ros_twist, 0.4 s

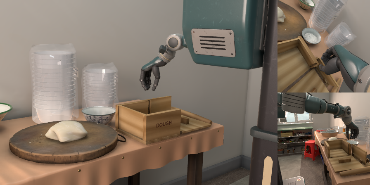R 585 -335 166, -3 2 -100, 95 30 -2, 18, tips 15 30 124, 21 64 125, 5 63 125, -13 64 121, -28 66 109. Base. Camera -353 757 446, 66 -72 -21, -73 -68 2

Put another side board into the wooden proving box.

twist: {linear: {x: 0.045, y: -0.114, z: -0.010}, angular: {x: -0.05, y: -0.04, z: -0.71}}
gripper: {position: 0.018}
thumb: {thumb_x: 0.000, thumb_y: 0.000, thumb_z: 0.000}
index: {index_x: 0.000, index_y: 0.000, index_z: 0.000}
middle: {middle_x: 0.000, middle_y: 0.000, middle_z: 0.000}
ring: {ring_x: 0.000, ring_y: 0.000, ring_z: 0.000}
little: {little_x: 0.000, little_y: 0.000, little_z: 0.000}
cmd_vel: {linear: {x: 0.000, y: 0.000}, angular: {z: 0.000}}
